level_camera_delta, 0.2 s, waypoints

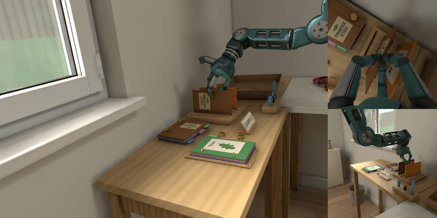R 166 257 1022, -41 87 28, 56 0 83, 0, tips 0 -11 151, 5 3 151, -6 3 151. Base. Camera 374, -4 28 96, 99 12 0

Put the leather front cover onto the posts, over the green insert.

R501477500501499500521t500521487i475485478m526485479
